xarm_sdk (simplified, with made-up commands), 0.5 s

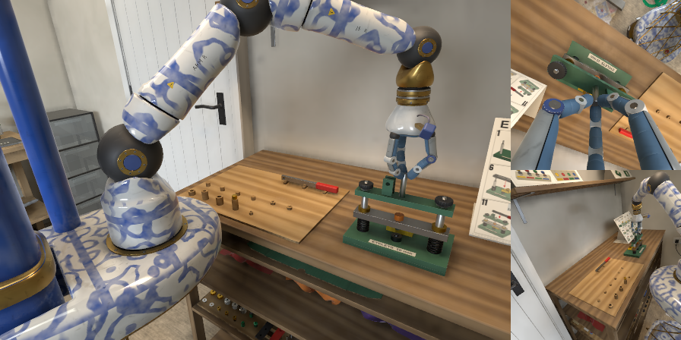R 525 -299 194, 1 -2 -100, -21 98 -2, 6, tips 0 -13 145, 10 5 144, -8 4 145. Base. Camera -104 -559 464, 59 72 -38, 76 -65 -6
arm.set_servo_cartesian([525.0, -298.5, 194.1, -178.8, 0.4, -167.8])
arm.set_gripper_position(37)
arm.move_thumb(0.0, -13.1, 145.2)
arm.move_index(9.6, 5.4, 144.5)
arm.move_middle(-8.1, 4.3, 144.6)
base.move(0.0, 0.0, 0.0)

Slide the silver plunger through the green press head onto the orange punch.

arm.set_servo_cartesian([525.5, -298.7, 181.7, -178.7, 0.4, -167.8])
arm.set_gripper_position(0)
arm.move_thumb(0.0, -1.3, 139.2)
arm.move_index(-4.6, -3.4, 135.1)
arm.move_middle(5.4, -3.8, 135.6)
base.move(-0.1, 0.0, 0.0)
